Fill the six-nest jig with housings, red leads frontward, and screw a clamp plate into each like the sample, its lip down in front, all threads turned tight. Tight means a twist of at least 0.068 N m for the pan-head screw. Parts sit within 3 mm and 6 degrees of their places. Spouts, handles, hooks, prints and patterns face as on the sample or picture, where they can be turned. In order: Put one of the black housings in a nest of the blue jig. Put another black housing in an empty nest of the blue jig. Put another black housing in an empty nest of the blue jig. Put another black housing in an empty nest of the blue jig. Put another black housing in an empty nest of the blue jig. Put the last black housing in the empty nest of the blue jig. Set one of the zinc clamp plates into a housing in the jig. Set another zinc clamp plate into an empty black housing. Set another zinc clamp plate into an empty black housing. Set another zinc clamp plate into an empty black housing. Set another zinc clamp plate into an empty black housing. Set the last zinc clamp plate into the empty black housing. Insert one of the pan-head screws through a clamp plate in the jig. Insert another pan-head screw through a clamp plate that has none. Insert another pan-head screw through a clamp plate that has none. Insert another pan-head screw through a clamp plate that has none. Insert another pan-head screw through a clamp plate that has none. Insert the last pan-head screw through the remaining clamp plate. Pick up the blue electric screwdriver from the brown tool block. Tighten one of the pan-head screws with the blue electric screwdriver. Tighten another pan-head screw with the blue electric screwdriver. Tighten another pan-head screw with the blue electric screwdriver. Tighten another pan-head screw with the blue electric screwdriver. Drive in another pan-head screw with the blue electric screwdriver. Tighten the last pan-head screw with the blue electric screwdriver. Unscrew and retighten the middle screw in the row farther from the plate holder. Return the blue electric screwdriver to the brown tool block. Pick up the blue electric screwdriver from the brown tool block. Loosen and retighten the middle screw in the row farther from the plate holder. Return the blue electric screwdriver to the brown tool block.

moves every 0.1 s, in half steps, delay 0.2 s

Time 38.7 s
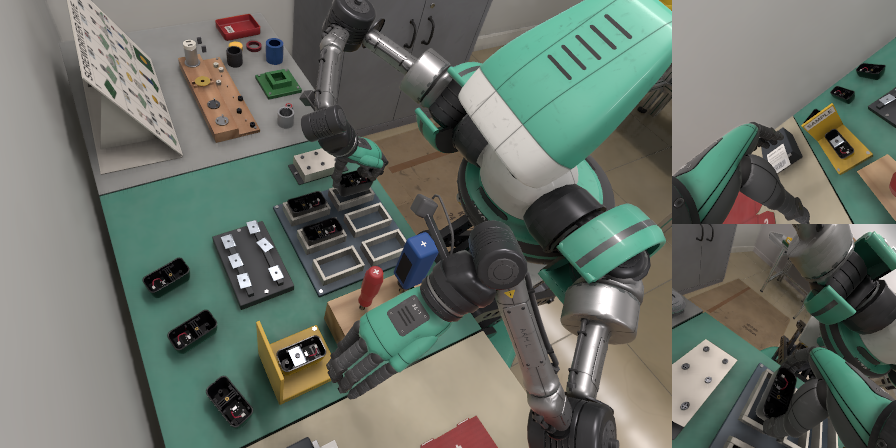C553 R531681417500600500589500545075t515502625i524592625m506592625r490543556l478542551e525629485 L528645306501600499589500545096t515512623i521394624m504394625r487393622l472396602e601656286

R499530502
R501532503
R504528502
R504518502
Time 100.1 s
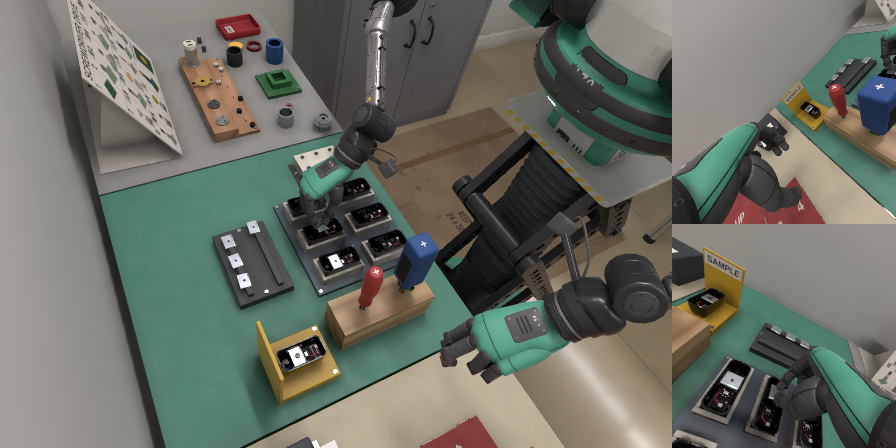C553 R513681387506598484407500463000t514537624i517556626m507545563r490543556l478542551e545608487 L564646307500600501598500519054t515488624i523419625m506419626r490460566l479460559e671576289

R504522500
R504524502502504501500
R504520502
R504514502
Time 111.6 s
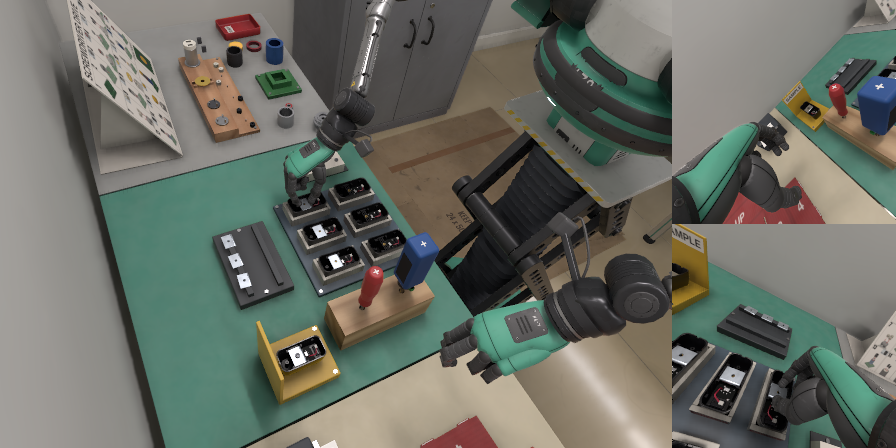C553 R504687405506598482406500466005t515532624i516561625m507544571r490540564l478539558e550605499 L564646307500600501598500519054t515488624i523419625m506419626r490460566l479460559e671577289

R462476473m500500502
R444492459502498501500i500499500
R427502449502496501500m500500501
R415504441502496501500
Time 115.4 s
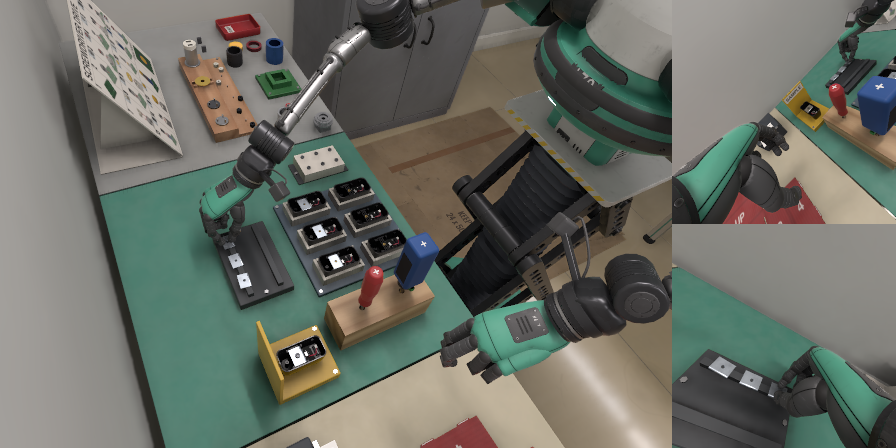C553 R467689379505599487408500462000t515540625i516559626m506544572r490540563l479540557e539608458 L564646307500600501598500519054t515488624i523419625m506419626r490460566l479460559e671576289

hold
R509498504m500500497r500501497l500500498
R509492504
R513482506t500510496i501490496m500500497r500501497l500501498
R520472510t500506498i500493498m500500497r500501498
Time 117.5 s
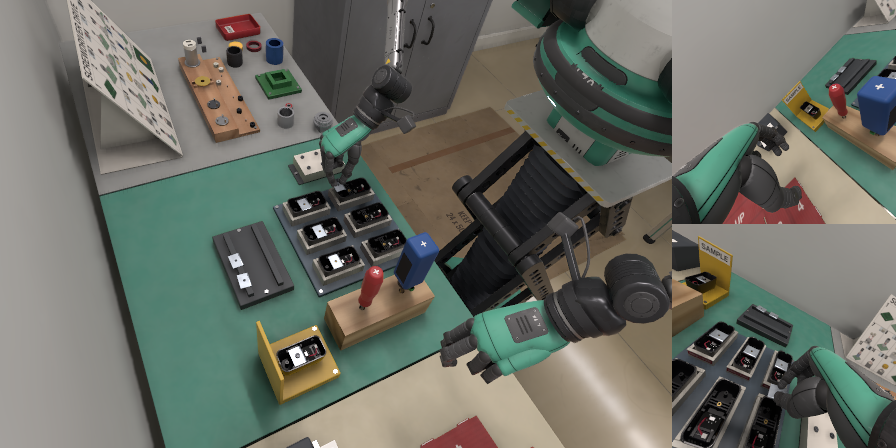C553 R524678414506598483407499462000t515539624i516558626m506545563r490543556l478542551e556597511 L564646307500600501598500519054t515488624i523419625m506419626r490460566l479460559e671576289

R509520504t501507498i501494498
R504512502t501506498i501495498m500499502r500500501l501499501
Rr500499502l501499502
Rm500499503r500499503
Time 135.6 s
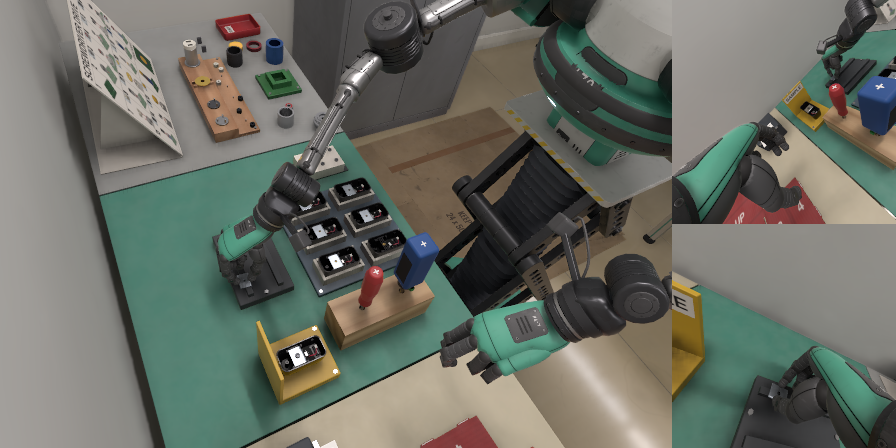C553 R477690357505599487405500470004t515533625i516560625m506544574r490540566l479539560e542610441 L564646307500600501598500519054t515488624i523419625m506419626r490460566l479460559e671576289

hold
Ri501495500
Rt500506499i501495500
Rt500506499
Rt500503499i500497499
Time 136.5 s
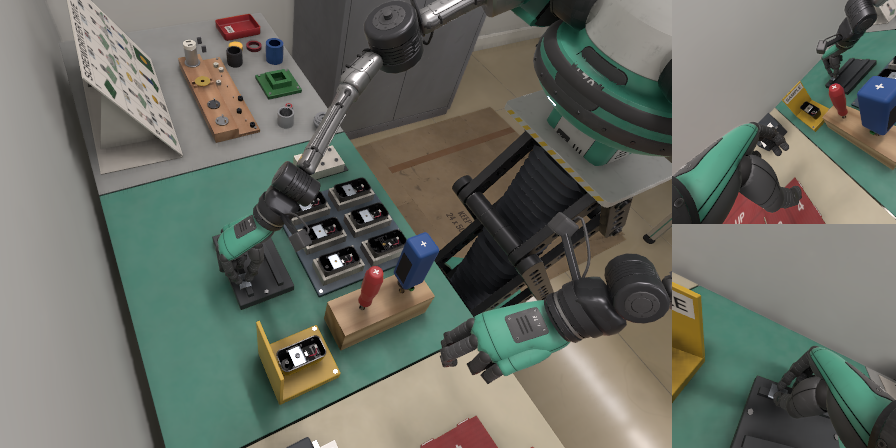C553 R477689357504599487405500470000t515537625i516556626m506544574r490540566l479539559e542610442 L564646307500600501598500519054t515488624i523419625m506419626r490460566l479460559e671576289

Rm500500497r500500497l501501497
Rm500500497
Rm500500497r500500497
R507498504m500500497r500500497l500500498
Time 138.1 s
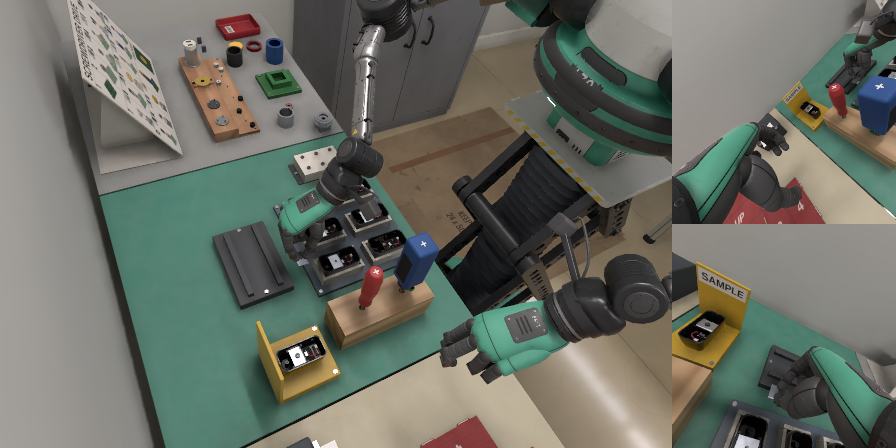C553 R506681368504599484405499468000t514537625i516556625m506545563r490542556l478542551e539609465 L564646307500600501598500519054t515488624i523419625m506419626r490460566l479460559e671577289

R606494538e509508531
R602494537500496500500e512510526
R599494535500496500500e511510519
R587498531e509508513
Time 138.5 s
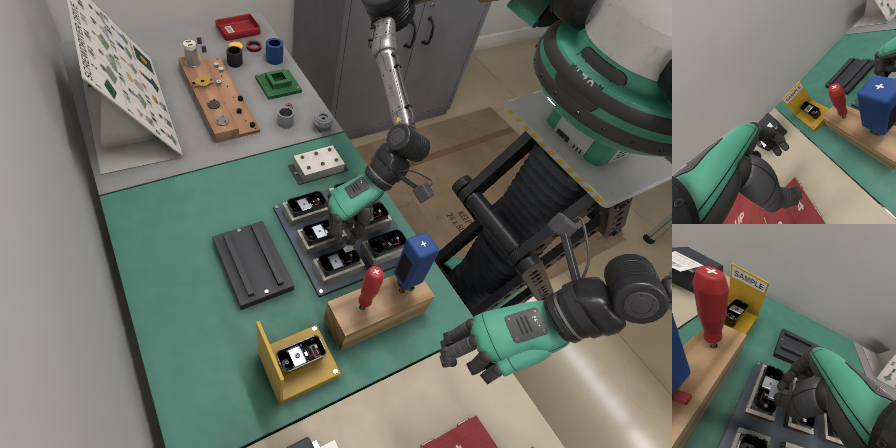C553 R528679375505598483406499466000t514537625i516556625m506545563r490543556l478542550e542611475 L564646307500600501598500519054t515488624i523419625m506419626r490460566l479460559e671577289

R570502525499498497500
R546510516
R523520507
R510518503
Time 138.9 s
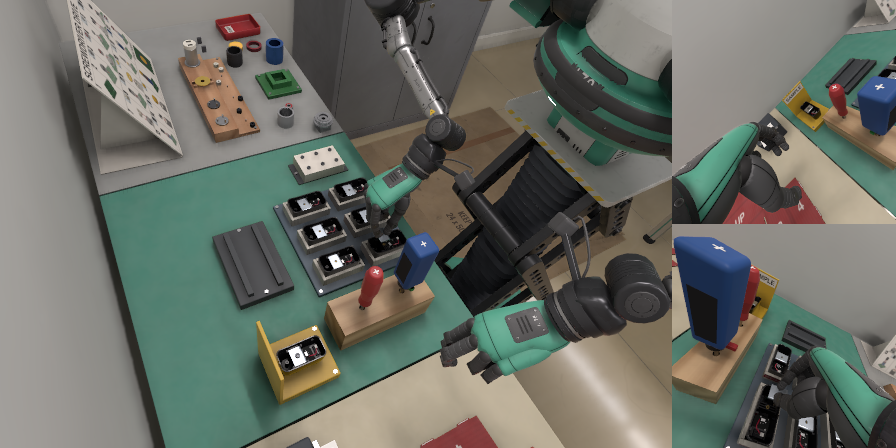C553 R544678381506598482406499465000t514537625i516556625m506545563r490543556l478542550e545613481 L564646307500600501598500519054t515488624i523419625m506419626r490460566l479460559e671576289

R504512502
hold
hold
hold
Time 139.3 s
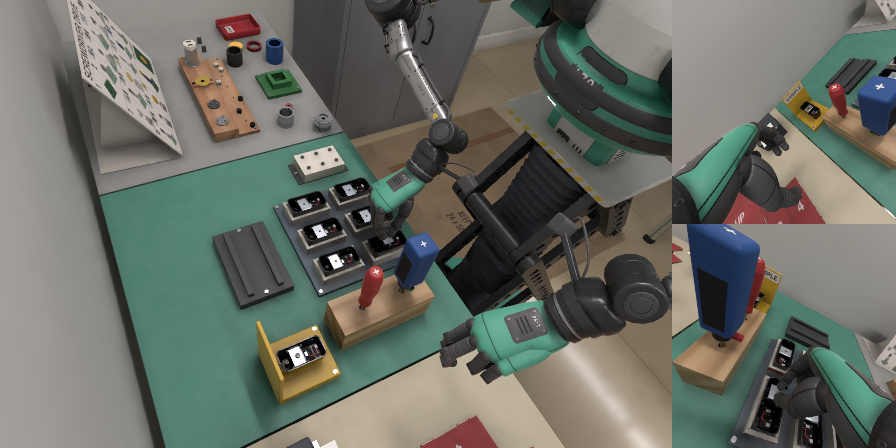C553 R546681382507598483407500464000t514537625i516556625m506545563r490543556l478542550e546615481 L564646307500600501598500519054t515488624i523419625m506419626r490460566l479460559e671576289

hold
R501510503496500498500
R501520503493500496500
R502526505495500497500
R503524504496500498500
R504520502
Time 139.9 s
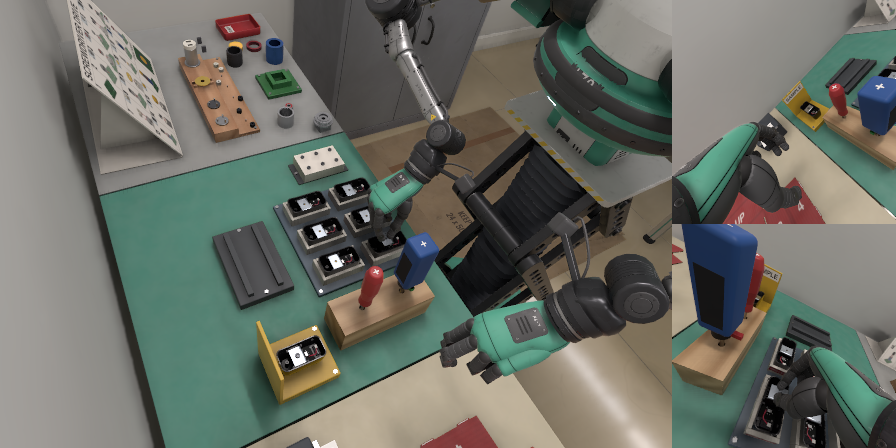C553 R546683382508598480407500464000t514537625i516556625m506545563r490543556l478542550e547615482 L564646307500600501598500519054t515488624i523419625m506419626r490460566l479460559e671576289

R504514500
R504510500
hold
R503504504
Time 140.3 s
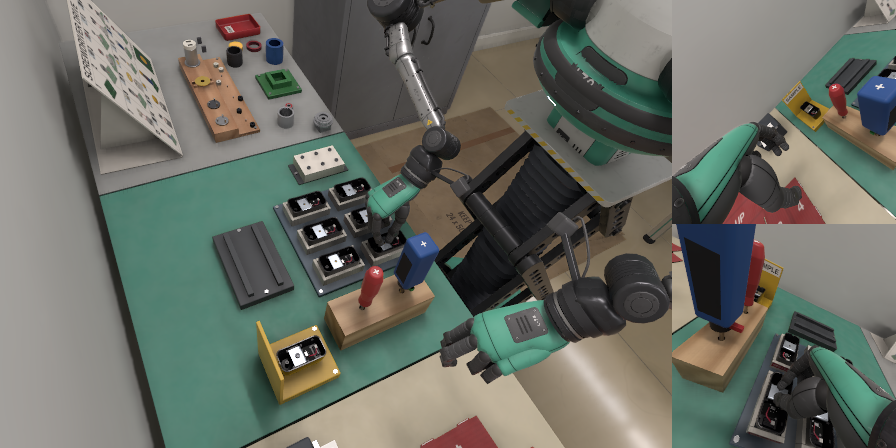C553 R546687382509597479407501464000t514537625i516556625m506545563r490543556l478542550e548616483 L564646307500600501598500519054t515488624i523419625m506419626r490460566l479460559e671576289

hold
R505504504
hold
R503504504
hold
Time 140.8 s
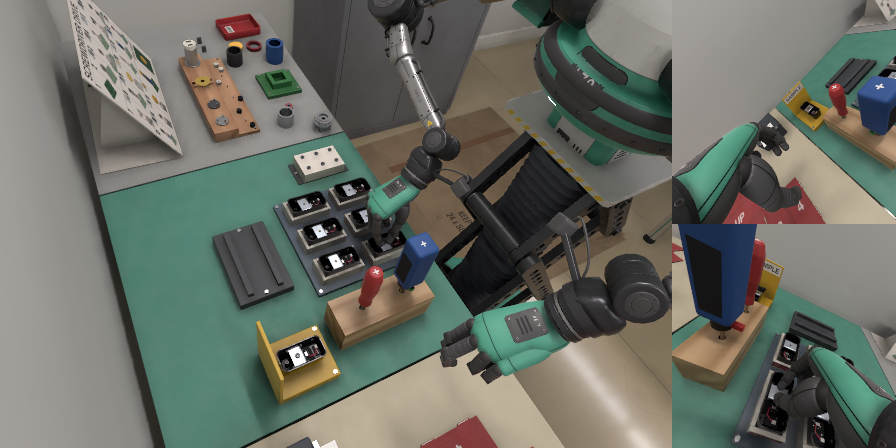C553 R546687382509597479407501464000t514537625i516556625m506545563r490543556l478542550e548617483 L564646307500600501598500519054t515488624i523419625m506419626r490460566l479460559e671576289

hold
Rt501509497i501492497m500500502r500499502l500499501
Rt501501499i500499499m500499503r500498506l501499503
Rt501496500i500504500m500499509r500497507l501498508
Rt501495500m500499506r500499507l500498505
Rt500495500i499505500r500500505l500499503
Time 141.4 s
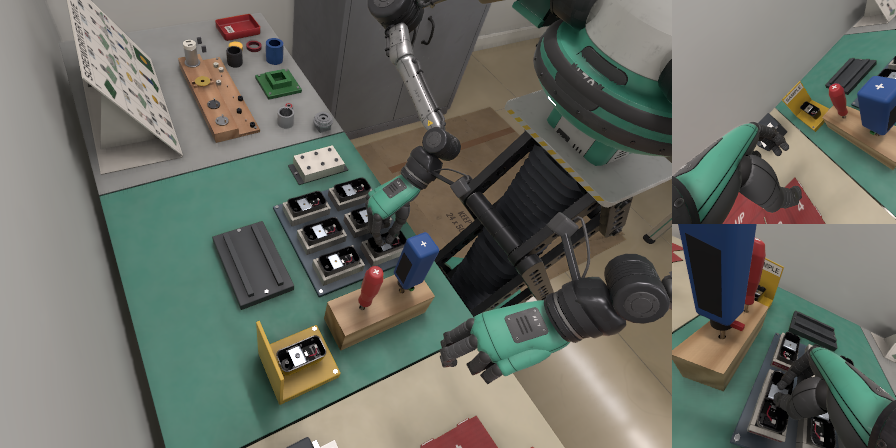C553 R546687382509597479407501464000t515537624i516557625m506545565r490541559l478541552e548617483 L564646307500600501598500519054t515488624i523419625m506419626r490460566l479460559e671576289

Rt500496500m500500502l500500502
R504494502t499497500i499502500m500500502r500500502
R504484502t500499500i500500501m500500502
R502468501t500504499i500498499m500500502l501500501e486484493
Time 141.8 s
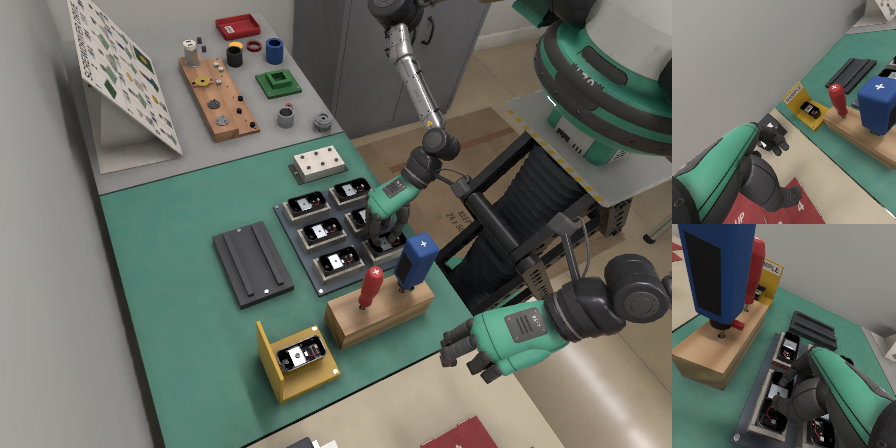C553 R546687382509597479407501464005t515532624i515561625m506544571r490540565l478539558e548617483 L564646307500600501598500519054t515488624i523419625m506419626r490460566l479460559e671576289

R502460501t501509498i501493498m500499500r500500498l501500499e483480494
R502466501t500501500i500499500m500500502r500501500l500499501e487484494
R504478502m500500501r500501500
R504490502r500500501
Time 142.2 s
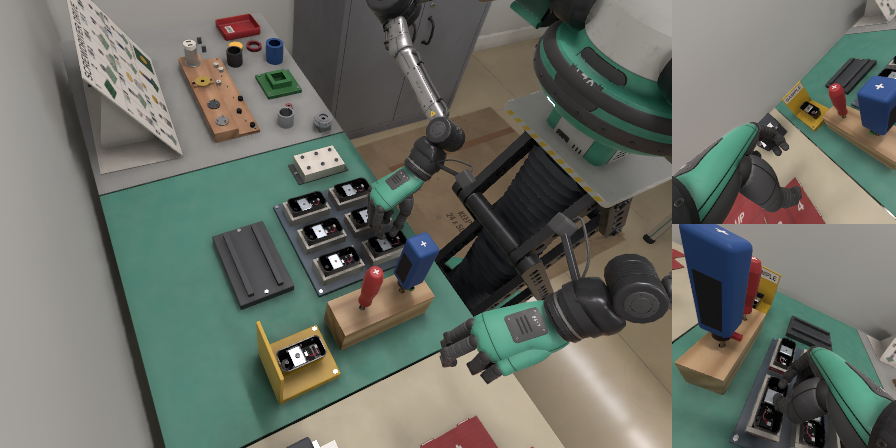C553 R546680382509597479407501465000t515537623i516558624m507543573r490540565l479540558e546614483 L564646307500600501598500519054t515488624i523419625m506419626r490460566l479460559e671577289

R504496502
Ri500501500
R502502501
hold
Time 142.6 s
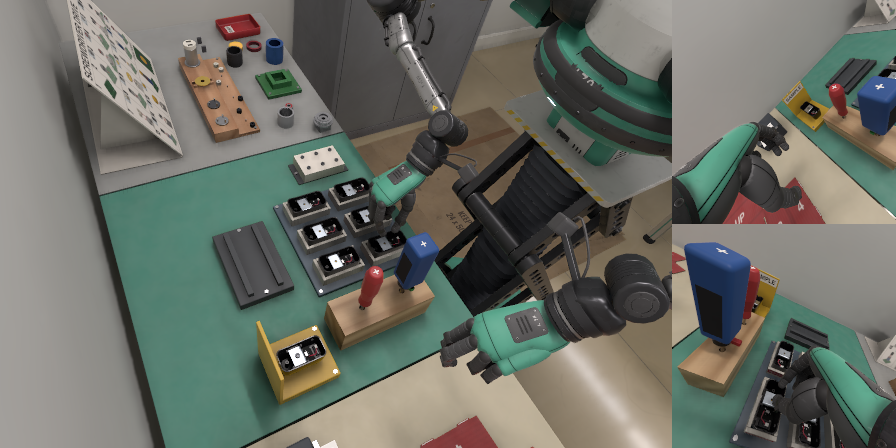C553 R546678382509597479407501464003t515534624i516560626m507544574r490540566l478539560e546613484 L564646307500600501598500519054t515488624i523419625m506419626r490460566l479460559e671576289

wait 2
Rt500498501i500502501
Rt500489502i499513502
Rt500477502i499522502
Rt500463500i499536499
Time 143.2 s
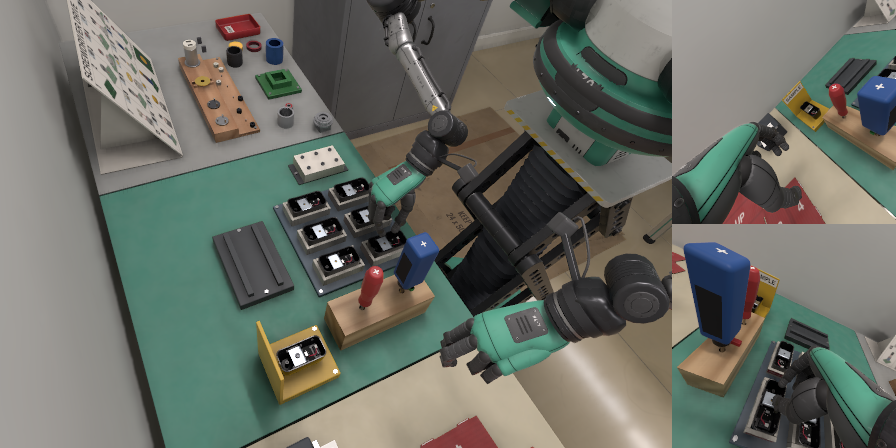C553 R546678382509597479407501464005t515532625i516562626m507544574r490540566l478539560e546613484 L564646307500600501598500519054t515488624i523419625m506419626r490460566l479460559e671576289

Rt501468498i500532497
Ri501522496
Rt500488497
hold
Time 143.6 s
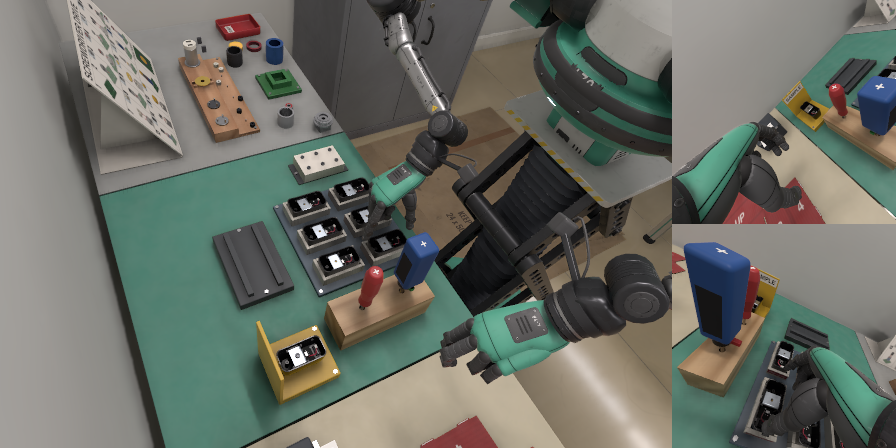C553 R546678382509597479407501464060t515496625i515600626m507544574r490540566l478539560e546613484 L564646307500600501598500519054t515488624i523419625m506419626r490460566l479460559e671576289

Ri500502499
hold
hold
Ri500503499
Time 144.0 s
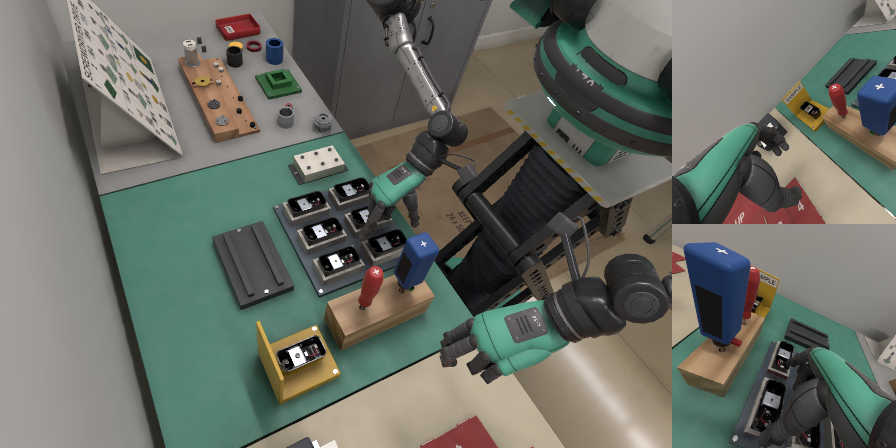C553 R546678382509597479407501464071t515488623i515604624m507544574r490540566l478539560e546613484 L564646307500600501598500519054t515488624i523419625m506419626r490460566l479460559e671576289

R502502505502500501500t500509501i500496500
R497502514504498502500t500515501i500490500
R491504527507494504500t500515499i500488500
R482508547513488506500t500512494
R474510567516484508500t500512487i500492491
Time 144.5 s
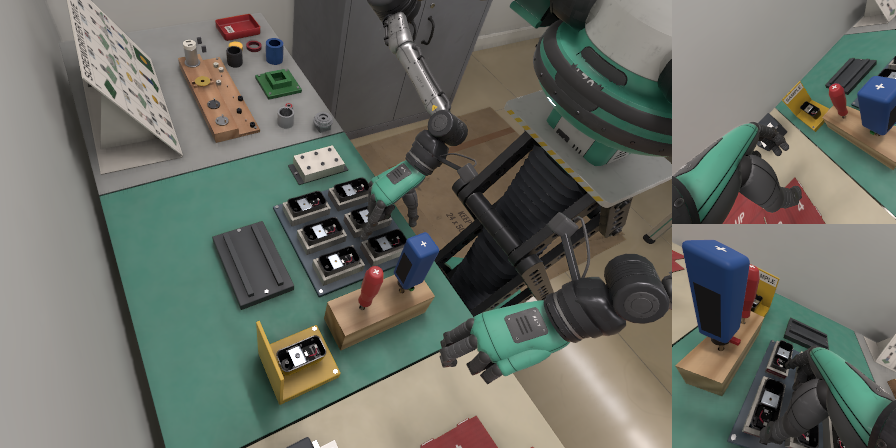C553 R546678383508598480407501464060t515496624i515597626m507544574r490540566l478539560e546612484 L564646307500600501598500519054t515488624i523419625m506419626r490460566l479460559e671576289

R466512584522480511500t500511484i500489483
R463512593522478513500t501510488i501489484e509452551
R462514597523476516500t501511494i501491490
R462514597523476516500t501510498i501490497
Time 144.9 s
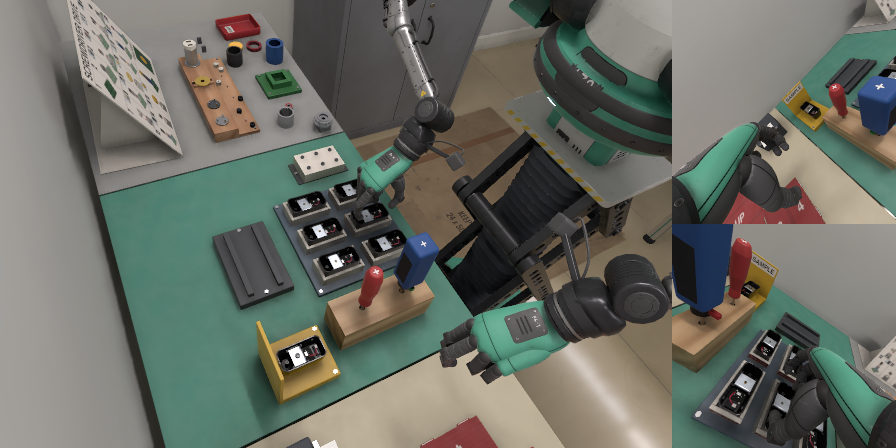C553 R540679397504600492411500454035t516513613i515582618m507544574r490540566l478539560e547606494 L564646307500600501598500519054t515488624i523419625m506419626r490460566l479460559e671576289

R464514596523478516500t501512499i501490499
R464514596523478518500i501488500
R463514598520478519500t501505500i501495500
R463516598520478519500i501495500
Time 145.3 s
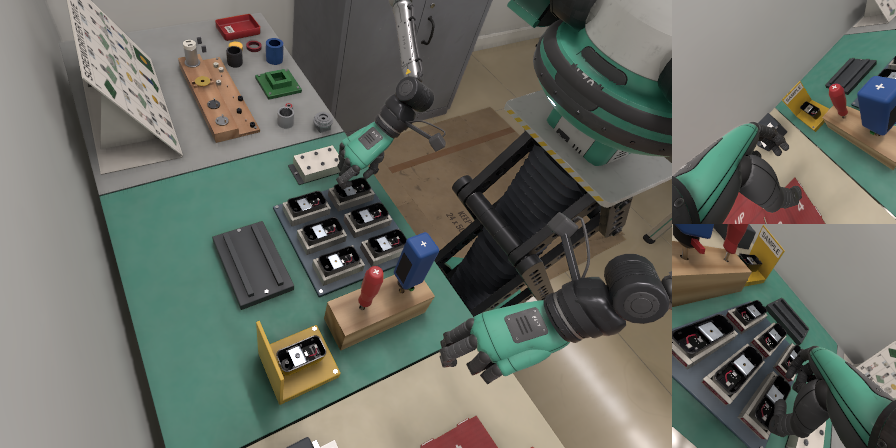C553 R531682418493599509421499439017t517525607i517570608m507544574r490540566l478539560e553597507 L564646307500600501598500519054t515488624i523419625m506419626r490460566l479460559e671576289

R465516594519478520500t500496500i500499499
R470514585515480519500t500497499i501495499m500500498r500500498l501501499
R477516571513484515500t500500499i500499500m499500500r499500500l501500500
R484518550508488511500t500504500r499500500
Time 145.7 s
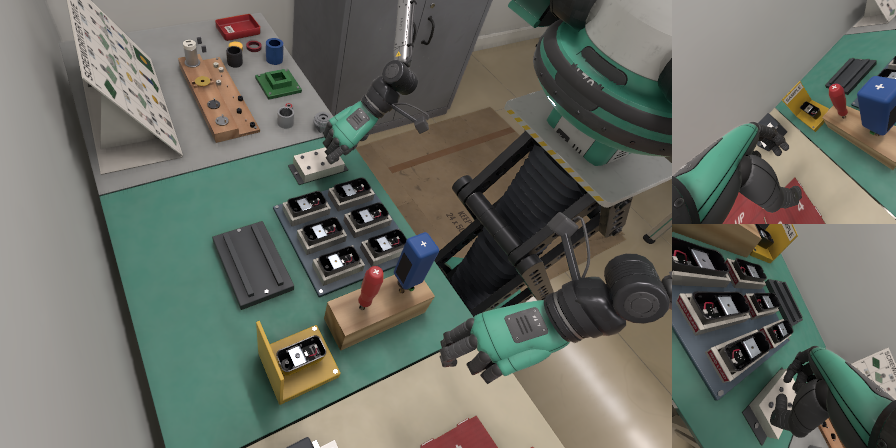C553 R522684438476595520432499426009t518530607i518563608m507544574r490540566l478539560e562589517 L564646307500600501598500519054t515488624i523419625m506419626r490460566l479460559e671576289

R491522527t500502500m500500501r500500501
R500522509502498501500t500501499i500498499r500500499
R502514501t500501500i499500500r501500500
Rt500502499i500498499
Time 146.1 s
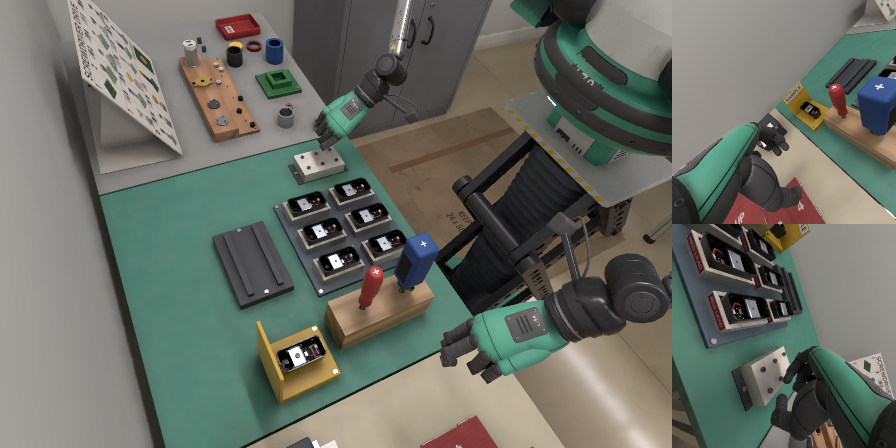C553 R517687449467591524439499420007t517530606i518562608m506544574r490540566l479539560e566586521 L564646307500600501598500519054t515488624i523419625m506419626r490460566l479460559e671576289

Rt501504499i501496499m500500497r500501498l500501498
R504502502t500501501i500501501m500500501r499500500l500501500
Rm500500501r500500501
Ri499503501l500500501
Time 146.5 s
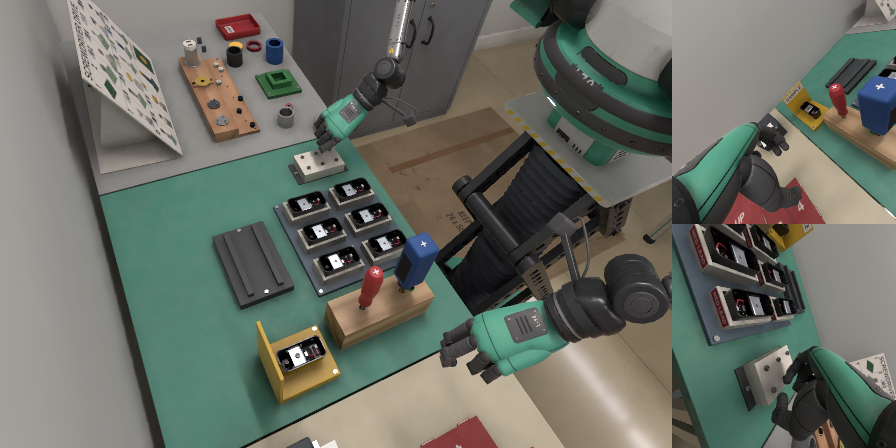C553 R517689449467591524440499420005t518532605i518560607m506544573r490540565l479539559e565587520 L564646307500600501598500519054t515488624i523419625m506419626r490460566l479460559e671576289

Rt500499500
hold
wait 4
R504510502
R504518500
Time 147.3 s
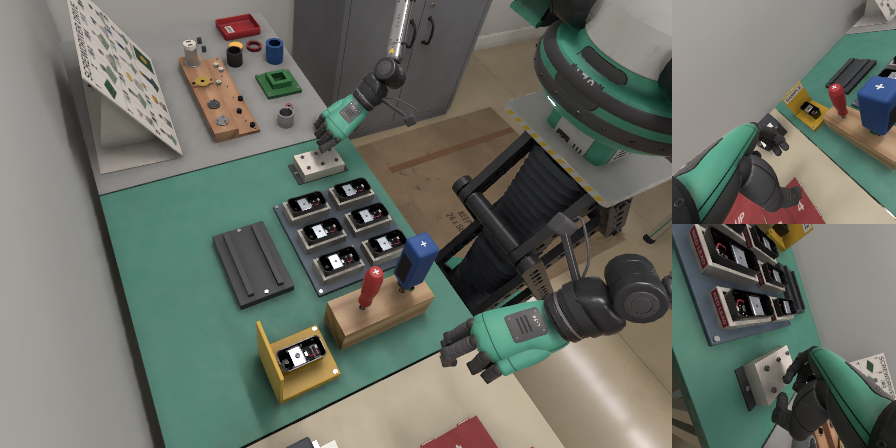C553 R517689449467591524440499420006t518532606i518562608m506544574r490540566l479539559e565587520 L564646307500600501598500519054t515488624i523419625m506419626r490460566l479460559e671576289

R504520500
R504516502
R503510504499502502500
hold
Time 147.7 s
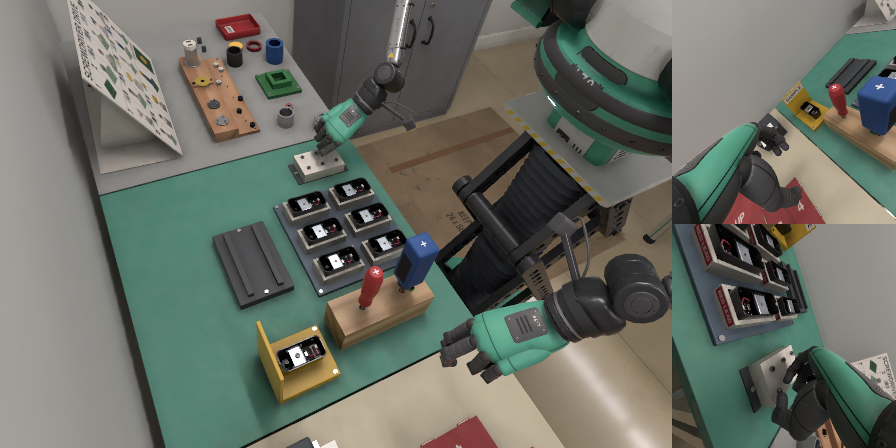C553 R517692449467591524440499420006t518532606i518562608m506544574r490540566l479539559e564589519 L564646307500600501598500519054t515488624i523419625m506419626r490460566l479460559e671576289

R504502502500500500500
hold
hold
Rt500503500i500497500
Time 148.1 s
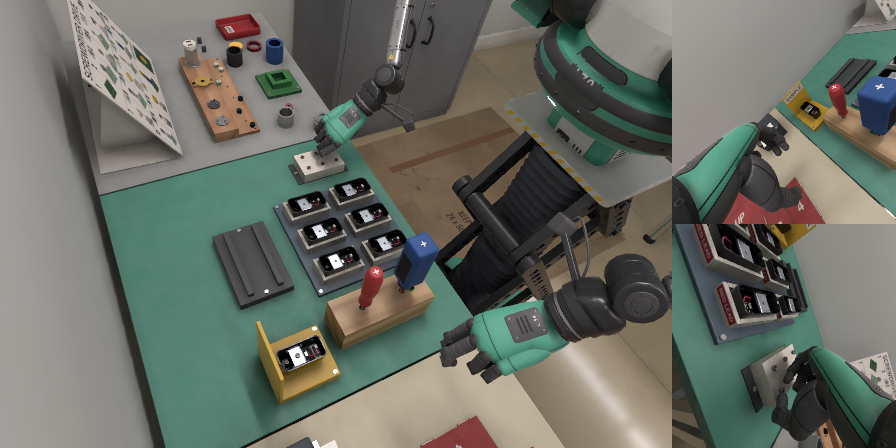C553 R517693449467591524439499421006t518532606i518562608m506544574r490540566l479539559e564589519 L564646307500600501598500519054t515488624i523419625m506419626r490460566l479460559e671576289

Rt500505500i501495500
hold
Ri501495500
Ri500495500
Rt500501500i500495500
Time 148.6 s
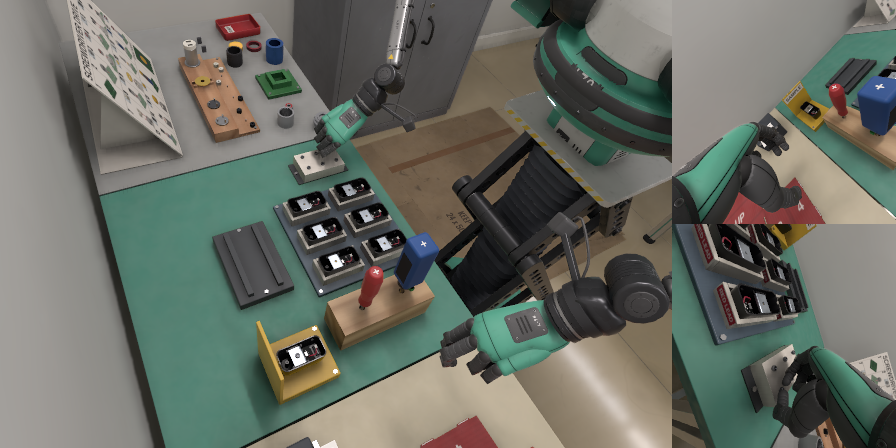C553 R517692449467591524439499421000t518536606i519557608m506544574r490540566l479539559e564589519 L564646307500600501598500519054t515488624i523419625m506419626r490460566l479460559e671576289

Rt500499499i500499498r500500499
Rt501502498i501497497m500500497r500500497l500500498
Rt501503497l501500497
Rt501505498i501496499m500500497r500500497
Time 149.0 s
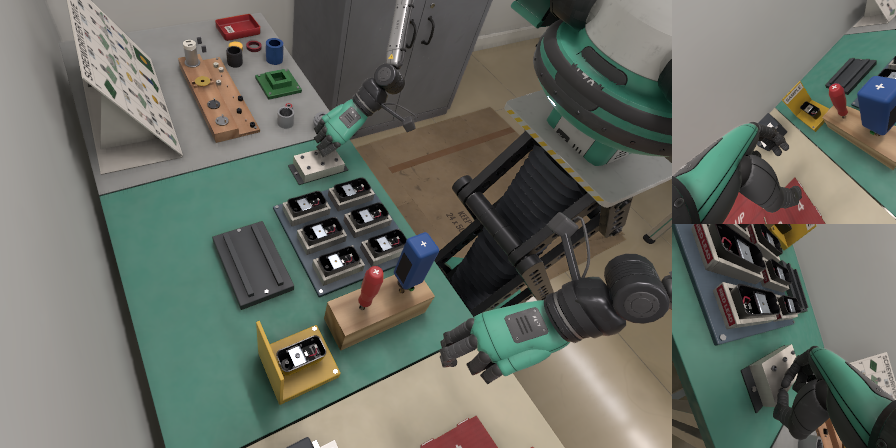C553 R517692449467591524439499421000t517535606i519555608m506544574r490540566l479539559e564589519 L564646307500600501598500519054t515488624i523419625m506419626r490460566l479460559e671576289

Rm500500497r500500497l501501497
Rm500500497
Rt500504498i500496498m500500497r500500497l500500498
Rm500500497r499500497l500500498
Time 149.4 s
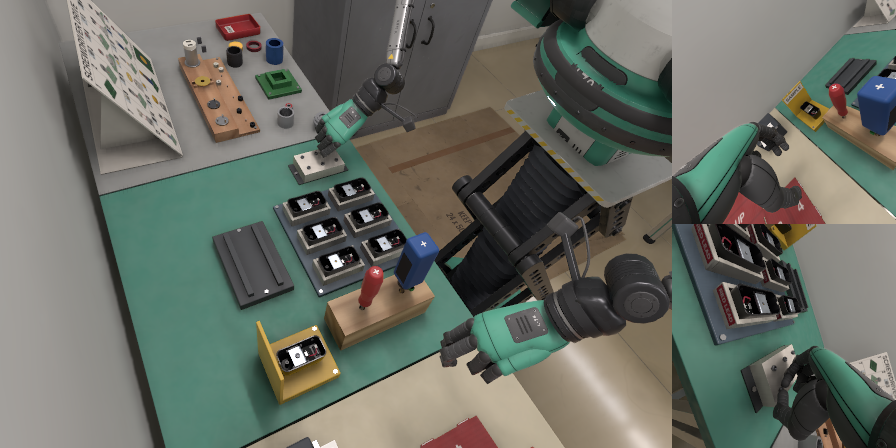C553 R517692449467591524439499420000t518536606i519555608m507544570r491540562l479540556e564589519 L564646307500600501598500519054t515488624i523419625m506419626r490460566l479460559e671576289

R503498504
R503492504m500500497r500501497l500501498
R502486501
R502484501m500500497r500501498l500501498
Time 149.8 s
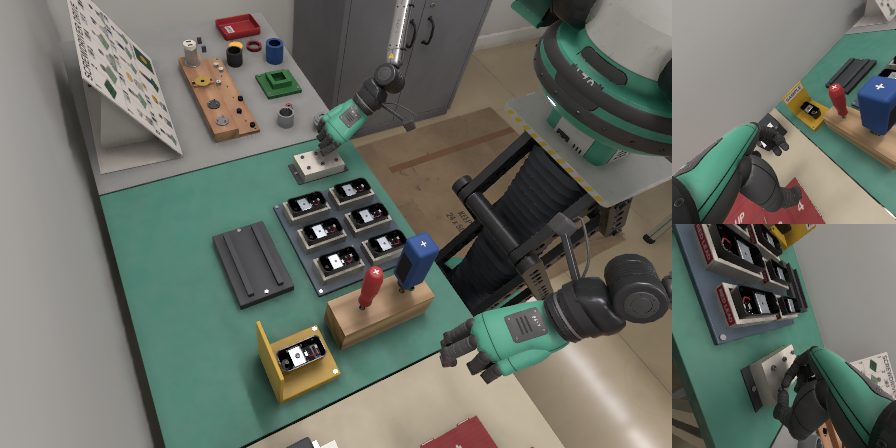C553 R517692449467591524439499420000t518536606i519555608m507544567r490540559l479540553e564589519 L564646307500600501598500519054t515488624i523419625m506419626r490460566l479460559e671576289

R503478495
R504476487
R505484467498498499500m500501499r500501499
R506492447498496499500
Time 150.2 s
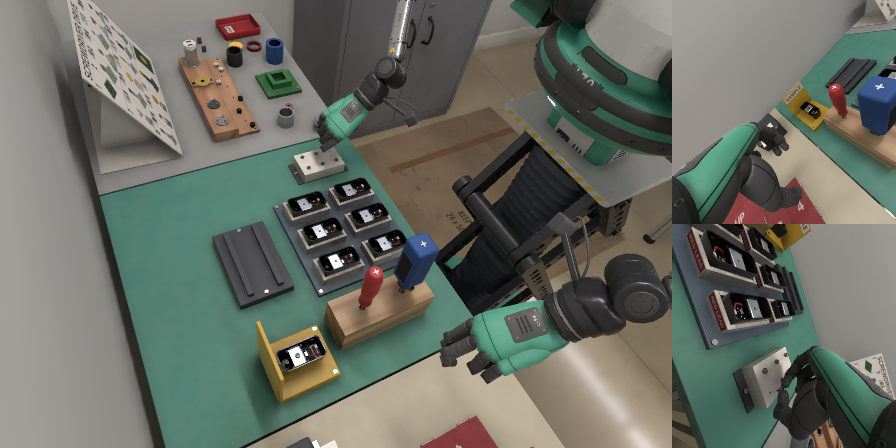C553 R517687448467591524439499421000t518536606i519555608m507544564r490541557l478541551e565587520 L564646307500600501598500519054t515488624i523419625m506419626r490460566l479460559e671576289

R506496425498494499500e449532455
R506496410498492499500r499502499e439536442
R503496402498492499500e438538432
R507496399496492498500
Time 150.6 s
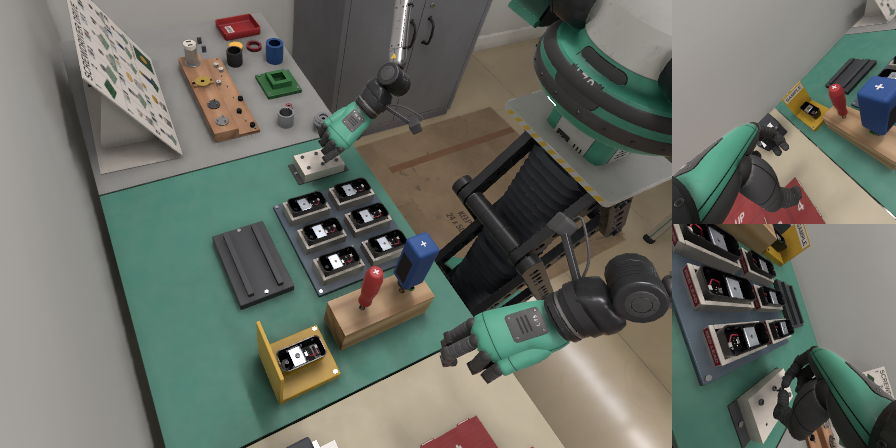C553 R518685435467592522442498419000t518536606i519555608m507545563r490542556l478541551e561590516 L564646307500600501598500519054t515488624i523419625m506419626r490460566l479460559e671576289

R506496396496492498500
R506496396496492498500
R505494398498492499500
R507494399498492499500e455524409
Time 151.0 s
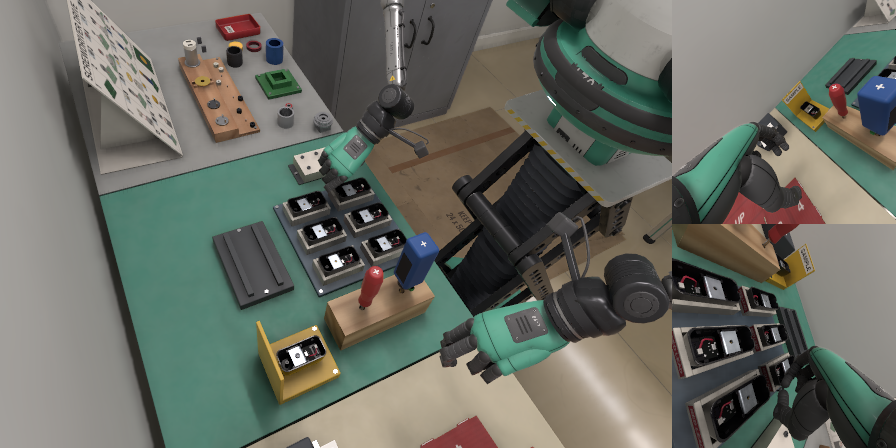C553 R518684413467593518447497415000t518536606i519555608m507545563r490543556l478541551e550598503 L564646307500600501598500519054t515488624i523419625m506419626r490460566l479460559e671576289

R507494399496492498500e461520403
R507494399496494498500e469518405
R505494402496494498500
R505498411498492499500
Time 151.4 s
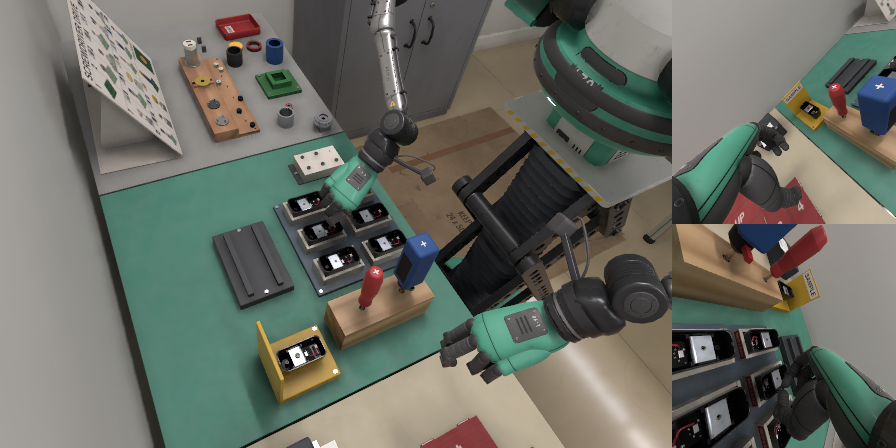C553 R519683390467593515452497413000t518536606i519555608m507545563r490543556l478541551e542603486 L564646307500600501598500519054t515488624i523419625m506419626r490460566l479460559e671577289

R506500429498494499500
R506504447498496499500
R504514473
R502518492
